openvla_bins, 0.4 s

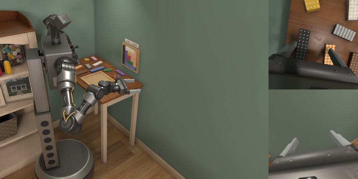R 8 -25 1510, 93 -7 35, 33 56 -76, 110. L -632 -309 2558, 19 68 71, 65 45 -61, 110. Base. Camera 1224, 7 -84 -54

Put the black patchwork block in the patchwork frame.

128 128 128 128 128 128 255 120 121 124 128 127 127 227 128 128 128
